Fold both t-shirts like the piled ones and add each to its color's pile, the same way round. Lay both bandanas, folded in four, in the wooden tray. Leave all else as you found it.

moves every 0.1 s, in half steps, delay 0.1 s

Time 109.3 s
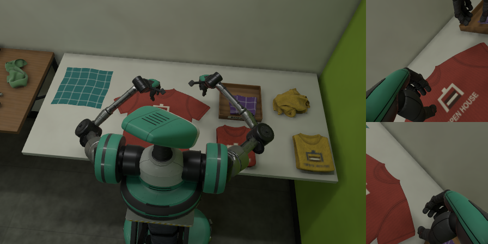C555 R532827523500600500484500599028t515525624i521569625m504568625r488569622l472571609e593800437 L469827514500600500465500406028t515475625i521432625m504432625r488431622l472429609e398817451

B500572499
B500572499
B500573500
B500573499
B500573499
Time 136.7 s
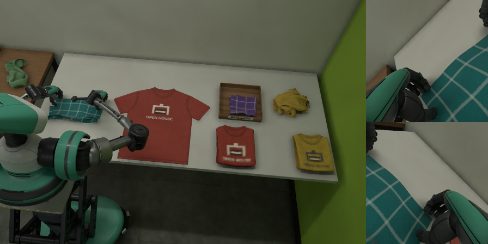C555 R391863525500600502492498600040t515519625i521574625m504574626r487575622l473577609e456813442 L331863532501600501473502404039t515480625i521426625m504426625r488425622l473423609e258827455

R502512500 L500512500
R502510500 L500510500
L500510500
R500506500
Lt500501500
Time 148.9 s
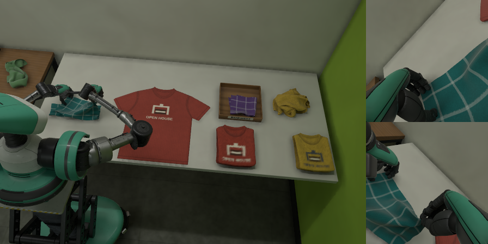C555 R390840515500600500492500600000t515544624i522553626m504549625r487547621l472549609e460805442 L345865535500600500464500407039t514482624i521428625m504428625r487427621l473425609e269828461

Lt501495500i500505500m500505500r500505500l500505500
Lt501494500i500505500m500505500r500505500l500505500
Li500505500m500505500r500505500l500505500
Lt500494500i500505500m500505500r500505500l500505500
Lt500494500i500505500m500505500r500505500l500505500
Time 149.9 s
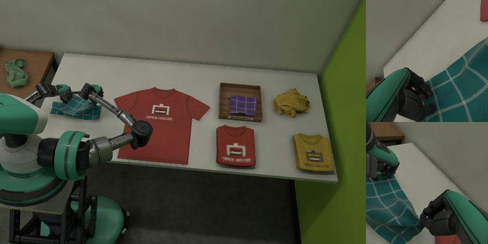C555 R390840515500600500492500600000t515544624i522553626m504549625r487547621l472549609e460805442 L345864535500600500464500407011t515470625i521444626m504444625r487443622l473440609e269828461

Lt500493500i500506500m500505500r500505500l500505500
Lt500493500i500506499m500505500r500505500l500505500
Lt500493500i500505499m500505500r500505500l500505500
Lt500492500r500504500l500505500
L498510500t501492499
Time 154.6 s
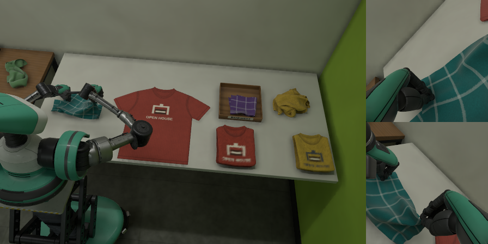C555 R390840515500600500492500600000t515544624i522553626m504549625r487547621l472549609e460805442 L345865535500600500464501407000t513450623i522454624m502453625r487452622l472450609e269828461

L498498502t502534502i500470501m500470501r500469501l500472500
L500496502t503533503i500468500m501478501r501483499
L502496502500502500500t501523500i499478499m502482499r501491499
L500496502t500513499i499493499m502492499r501496499l501495499
L500494502t500506500i499500500m500496500
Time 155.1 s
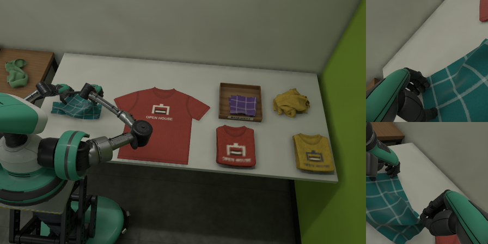C555 R390840515500600500492500600000t515544624i522553626m504549625r487547621l472549609e460805442 L345864536500600500462500407048t515483624i521419625m504421625r487423622l472421610e269828461

Lt500501500m500501500
L502494502498502500500
L500494502m500501500
L500494502
L500496500
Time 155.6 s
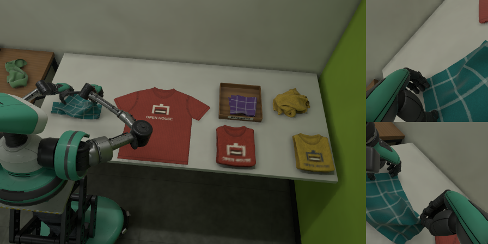C555 R390840515500600500492500600000t515544624i522553626m504549625r487547621l472549609e460805442 L345863536500600499461499408050t515486624i520420625m504420625r488420622l472419609e269827462

L500494502500502500500
L500494502
L500494502
L500498500498500500500
hold
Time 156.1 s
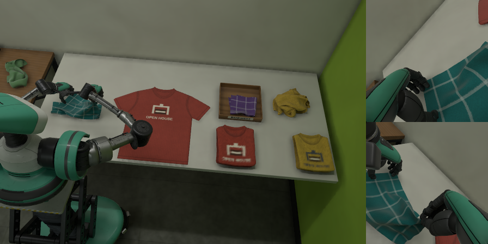C555 R390840515500600500492500600000t515544624i522553626m504549625r487547621l472549609e460805442 L345862537500600499461499408050t515486624i520420625m504421625r488420622l472419609e269827463

hold
hold
L502500502500502500500t500498500r500502500l500501500
L505500503500504500500t500492500i500504500m500502500
L508500507502506500500t500498500i500501500m500500501
L508500509502508500500t500492499i500504500m500502500
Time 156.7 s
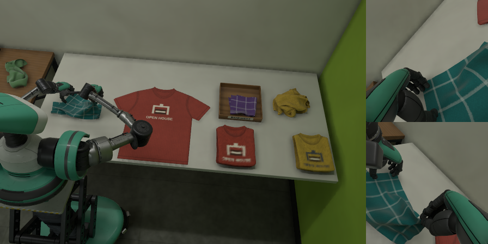C555 R390840515500600500492500600000t515544624i522553626m504549625r487547621l472549609e460805442 L346862537500600498459498409045t515482624i520422625m504421625r488421622l472419609e270826463

L508502509500508500500t500503500i501500500m500501500
L506504507500506500500
L505508503500504500500
L500512502
L500512500
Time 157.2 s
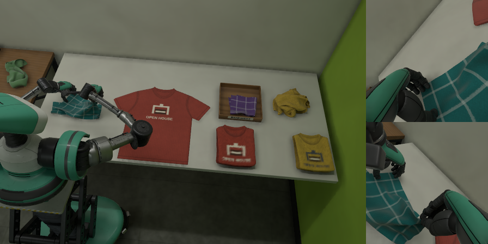C555 R390840515500600500492500600000t515544624i522553626m504549625r487547621l472549609e460805442 L347863539499600498454498411046t515484624i521422625m504422625r488422622l472419609e271826464

L500510500
L500506500
L500506498
L500506498500500500500
Lm500499501
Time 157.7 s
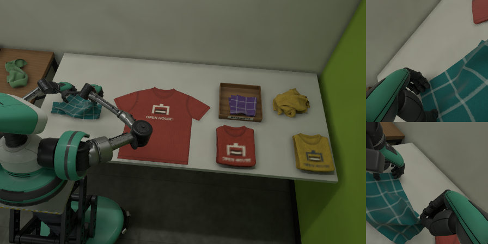C555 R390840515500600500492500600000t515544624i522553626m504549625r487547621l472549609e460805442 L347865539500600499454499411046t515484624i521423625m504423625r488422622l472419609e272827464

Lt500500501i499499501
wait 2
Lt500497500i500503500m500503500r500503500l500503500
Lt501495500i500506500m500505500r500505500l500505500
Li500507500m500505500r500505500l500505500
Lt501495500i500507500m500505500r500505500l500505500
Lt500495500i500507500m500505500r500506500l500505500
Lt500495500i500507500m500505500r500506500l500505500
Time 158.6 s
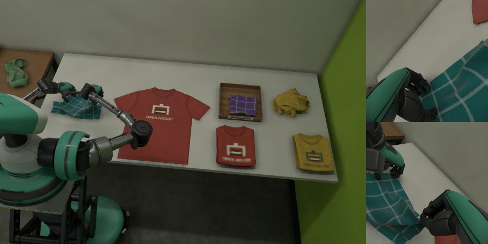C555 R390840515500600500492500600000t515544624i522553626m504549625r487547621l472549609e460805442 L347865539500600499454499411037t515481625i521429626m504428625r488427622l472425609e272827464

Lt500494500i500507500m500505500r500506500l500505500
Lt500494500i500507500m500505500r500506500l500505500
L498508500t500493500i500507500m500505500r500506500l500505500
Lt500493500i500507500m500505500r500506500l500505500
Lt500493499i500508499m500506499r500506500l500505500
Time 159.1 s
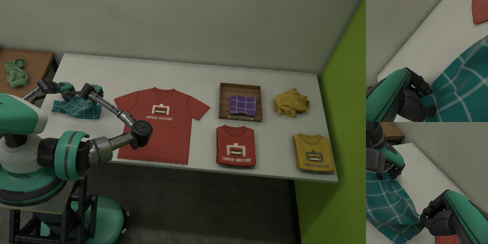C555 R390840515500600500492500600000t515544624i522553626m504549625r487547621l472549609e460805442 L347865539500600499454499411021t515474625i521439626m504436626r488437622l472433609e272826464

Lt500493499i500508499m500506499r500506500l500505500
Lt501493499i500507499m500505500r500506500l500506500
Li500505499m500504500r500506500l500506500
Lt501495500i500505499m500504500r500506499l500506500
Lt500495500m500505500r500506499l500506500
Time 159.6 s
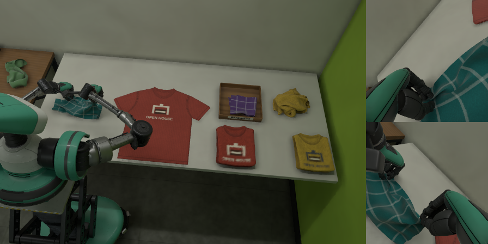C555 R390840515500600500492500600000t515544624i522553626m504549625r487547621l472549609e460805442 L347865539500600499454499411004t515466624i521449625m504444625r488447622l472442609e272827464

Lt500495500l500506500
Lt501499500m500505500r500503500l500505500
Lm500505500
Lt501489497i500505498m500502499
Lt503473490i499513494m501505496
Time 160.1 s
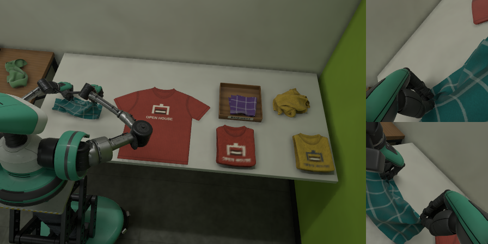C555 R390840515500600500492500600000t515544624i522553626m504549625r487547621l472549609e460805442 L347865539500600499454499411000t514465625i521451625m504451626r488453621l472450610e272826464

Lt505461480i497521489m501508494
Lt506459478i495522489m501510494
Lm500511494
Li495523488
Lt507461478
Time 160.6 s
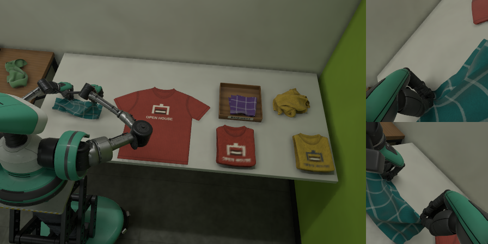C555 R390840515500600500492500600000t515544624i522553626m504549625r487547621l472549609e460805442 L347865539500600499454499411000t513461624i522451625m504450625r488453621l472451609e272827464

hold
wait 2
L495496497
L491484494e486490503
L488466490i496523488
L483452485m504512494
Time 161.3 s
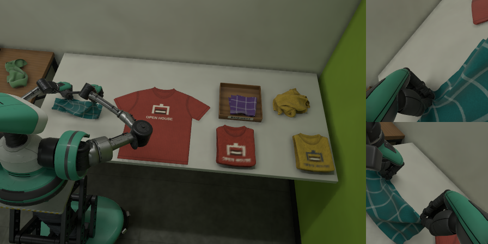C555 R390841515500600500492500600000t515544624i522553626m504549625r487547621l472549609e460805442 L346863538500600499454499411000t512459623i522451625m501449625r488453621l472451609e270826464

R500498498 L477448480500496500500
R500498498 L475452477500494500500
R500496498 L470458476500488500500
L468462474500486500500
R500494498 L468462472500484500500
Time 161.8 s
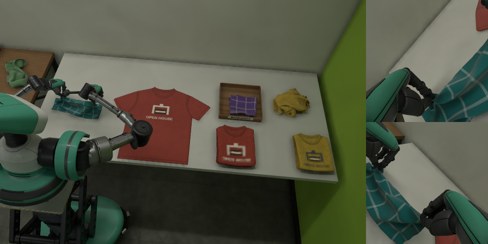C555 R389840515500600500492500600000t515544624i522553626m504549625r487547621l472549609e460805442 L340851533500600499460499409000t512458623i522452625m508447626r488453621l472451609e264823463

R500494498 L467462470500484500500
R500492498 L469462468500484500500
R498494498 L471462467500486500500
R497492496 L477458468500490500500
R499488494 L481456469498494500500
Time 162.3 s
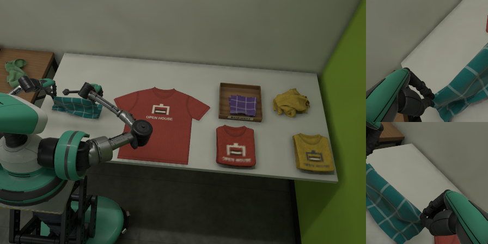C555 R389839515500600500492500600000t515544624i522553626m504549625r487547621l472549609e460804442 L332841525501600500472501404000t512458623i522452625m509447626r488453621l472451609e257821459

R500480492 L486454470
R500472488 L490452469
R498460482 L490452469
R499452478 L490452471500500502500
R499448476 L490454473
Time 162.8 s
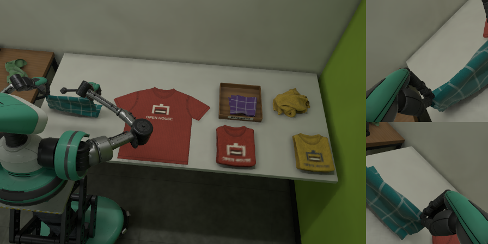C555 R388832512500600500492500600000t515544624i522553626m504549625r487547621l472549609e461803443 L329830517501600500474500404000t512458623i522452625m509447626r488453621l472451609e254818459

R501450475 L493456475e493480508
R501452477 L493462477
R502458481 L494468481
R501468485 L495476487
R502478489 L496482493
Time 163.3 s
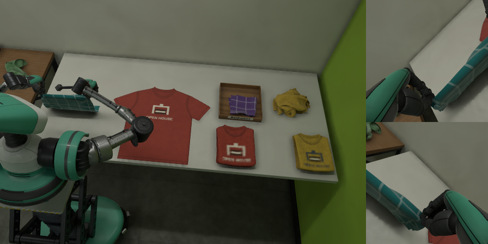C555 R388820506500600501492499600000t515544624i522553626m504549625r487547621l472549609e461799443 L328820511500600500474500404000t512458623i522452625m509447626r488453621l472451609e253814461

R503488495 L497490496
hold
hold
hold
hold
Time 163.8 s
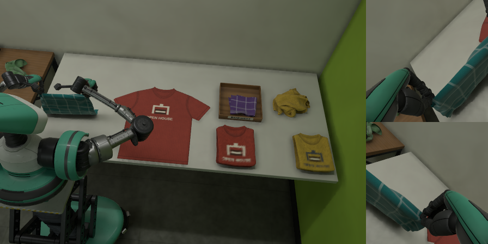C555 R388818505500600500492500600000t515544624i522553626m504549625r487547621l472549609e461798444 L328818511500600500474500404000t512458623i522452625m509447626r488453621l472451609e253814461

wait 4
R502504491496500499500 L499506494496500501500
R501510484489500498500 L497512484490500502500
R498518472483500497500 L496520472482500504500
R499524465479500496500 L495524466479500506500e496494501
R498530462477500497500 L497530464479500506500e488482500
R499532464479500498500 L497532464481500506500e481476498
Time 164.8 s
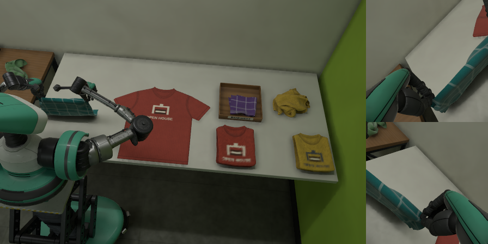C555 R387821500501600490492510599000t515544624i522553626m504549625r487547621l472549609e461798444 L328822505498599490474490404000t512458623i522452625m509447627r488453621l472451609e253814461

R499534464481500498500 L497534464481500506500e481480496
R499536464481500498500 L495534464481502506500e486490493
R499538465483500497500 L495536466482502504500e486492491
R499540467484500499500 L495540468484500503500e484490491
R500540469485500499500 L496542470487500505500e486494491
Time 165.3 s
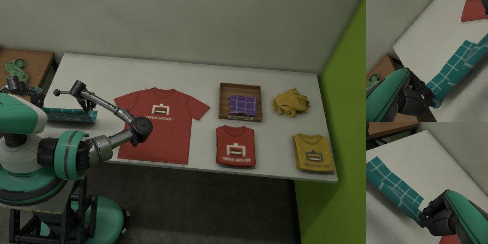C555 R386830490502597474492526596000t515545623i522553626m504549625r487547621l472549609e460801444 L327830496493596475474474407000t512458623i522452625m509447627r488453621l472451609e249810460

R500540471487500499500 L496540472489500504500
R501538473489500498500 L497538474490500502500
R501536477491500498500 L495536478492500502500
R501528484 L497528484494500501500
R502520489496500499500 L498520490496500501500
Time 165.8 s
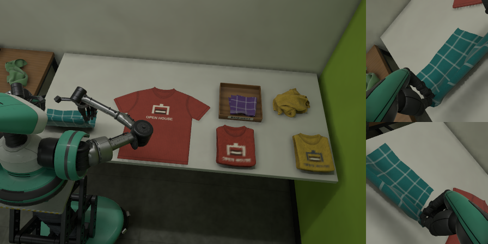C555 R386839483503593464492536593000t515545623i522553626m504549625r487547621l472549609e461804441 L326839488491594466475465410000t512458623i522452625m509447627r488453621l472451609e247811457

R503512493
L498506498
L498502500
hold
hold
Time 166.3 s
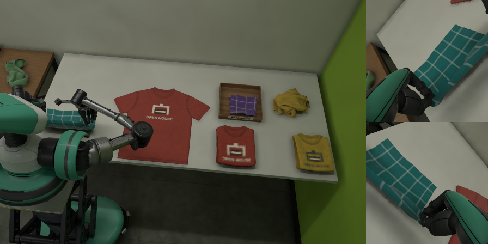C555 R385842481503593463492537592000t515545623i522553626m504549625r487547621l472549609e461805441 L326842487491593464475463410000t512458623i522452625m509447627r488453621l472451609e246811456

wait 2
R504500507506500499500 L497500507506500499500
R501500516514500499500 L497500515512500498500
R501500526523500501500 L495500524522500495500
R503500532529500502500 L494502528529500492500
R501500536533500503500e513496485 L492504530533500491500
R501502536535502503500e513496483 L492504532533500491500
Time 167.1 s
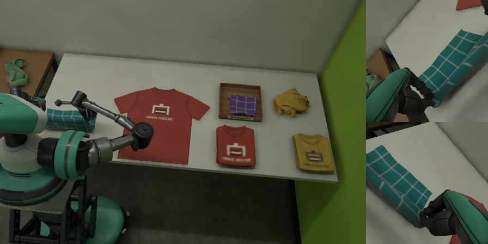C555 R385842487502597476492524597000t515545623i522553626m504549625r487547621l472549609e462805439 L326842491494597477474476406000t512458623i522452625m509447627r488453621l472451609e243811454

R502506538535502501500 L494506532533500491500
R502506538535502501500 L494506530533500491500
R503508536533500503500 L494510528533500491500
R503506536533500503500 L494510530533500491500
R501512536535500501500m501488494 L494514532533500491500
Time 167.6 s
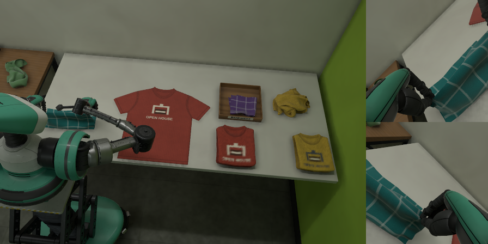C555 R385843497500600505492495600000t515545623i522553626m504549625r487547621l472549609e464806435 L325844500502600505474505404000t512458623i522452625m509447627r488453621l472451609e237809446

R502516538535502501500 L492516532533500491500
R502522538533502503500 L492520532531500493500
R504526538533502503500t505536478i496476488 L494524530531500493500
R503530536533500501500 L494528528531500491500
R505534532531500502500 L493532526531500491500
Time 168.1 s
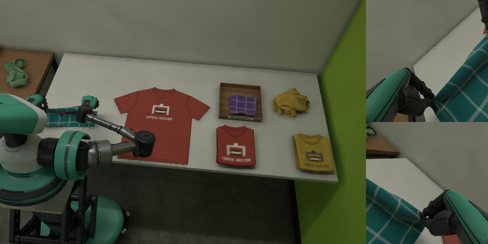C555 R384847507497595532493468594000t515545623i522553626m503548625r487547621l472549609e464811431 L324847509509595531475533409000t512458623i522452625m509446627r488453621l472451609e234810439

R503538526531502502500i496475488 L494536520529500492500
R503544516529502502500 L496542511527500494500e502520479
R503546504525500501500 L496548499522500495500
R505546495516500499500 L496548489516500497500
R503540487506500499500t505536478e500510488 L494540481506500499500
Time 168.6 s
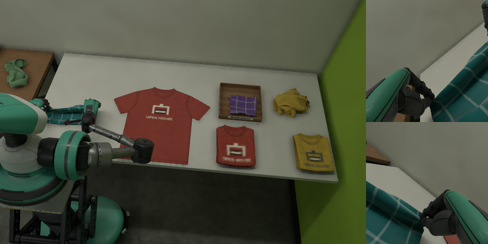C555 R383856513495584554493446584000t515545623i522553626m503548625r487547621l472549609e462818426 L324856513515584552478554419000t512458623i522452625m509446627r488453621l472451609e234815434

R503530483498502498500 L494530479496500503500
R505518483494502499500 L496522480493500504500
R503512487494500499500 L495514485493500504500
R505506493496500499500 L496508491
hold
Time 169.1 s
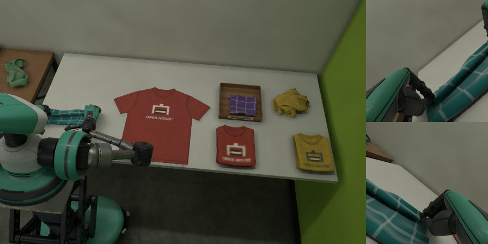C555 R383862509495584554493446584000t515545623i522553626m503548625r487547621l472549609e462820424 L324862509515584552478554419000t512458623i522452625m509446627r488453621l472451609e234816431

hold
hold
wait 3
R505500505493502497500 L495502505495500503500
R506500507487502497500 L496502509489500504500
R506498509479500498500 L497500515481500506500
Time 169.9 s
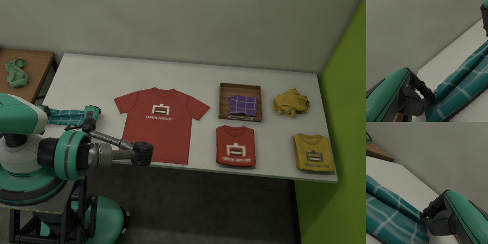C555 R383863509495586552493448585000t515545623i522553626m503548625r487547621l472549609e462820425 L324863508514585550478552418000t512458623i522452625m509446627r488453621l472451609e234816431

R506498509475500497500 L497502517475500507500
R504496511471500496500 L498500519471500510500
R504498509469500496500 L498500519471500510500
R504498511469500498500 L500500518471500508500
R504498511471500498500e492480532 L499502516471500508500
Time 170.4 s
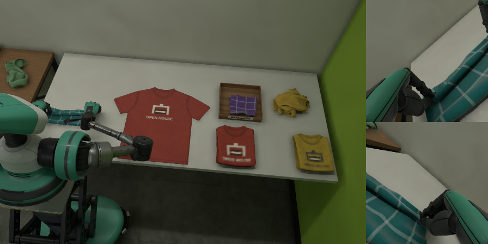C555 R383862510497595532492468594000t515545623i522554626m503548625r487547621l472549609e461817431 L324862511509594532476533409000t512458623i522452625m509446627r488453621l472451609e236815438

R502498510471500496500m502488493 L497502517469502510500
R504500509471500496500 L497504517469502510500
R504504509471500496500 L499506516471500508500
R504506509475500497500 L499510515475500507500
R503510505483500497500 L498512511483500506500
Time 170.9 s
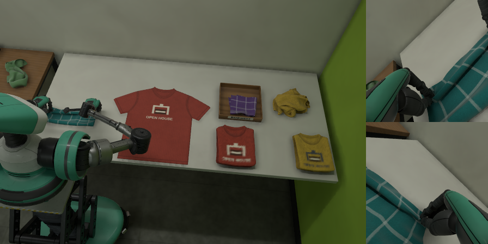C555 R383863512499600508492492599000t516545623i522554627m504549626r487547621l472549609e458813438 L324863514502600507474508404000t512457623i522452625m509446627r488453621l472451609e241815446

R503514504 L497514505
R504514501 L498514500
L498512500
R505512497
hold
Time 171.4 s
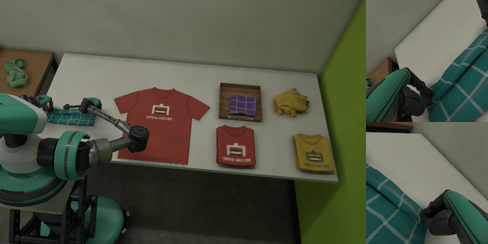C555 R383864512500600501491499600000t516545623i522554627m504549626r487547621l472549609e457813440 L324864515500600500474501403000t512457623i522452625m509446627r488453621l472451609e243816449

hold
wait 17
R504510497t505535479i497475488m501488493r500500501 L495512497t508466481i496521489r500499500
R505510493t503520490i498487494m500498497r500508502l498507501 L495512495t505482491i498507496m496506495r499490502l498492502
R506510491t500492499i499508499m500512500r499518502l498518502 L494512491t503513501i499483502m496486499r498472503l498476502
R506510489t500474501i499518500m500522501r500525500l500524500 L494512491t503533502i501468500m497477499r500470501l500468500
